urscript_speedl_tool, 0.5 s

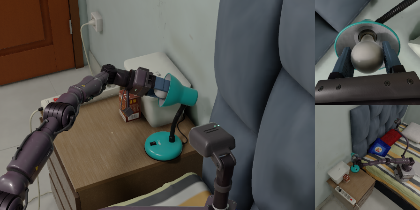R 32 1032 1330, 94 33 3, -29 80 52, 55. Camera 1260, 1 64 77, 100 -2 0

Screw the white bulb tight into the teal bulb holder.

speedl(in_tool([0.001, 0.001, 0.001, -0.02, 0.00, 2.02]), a=5)
rq_move(117)
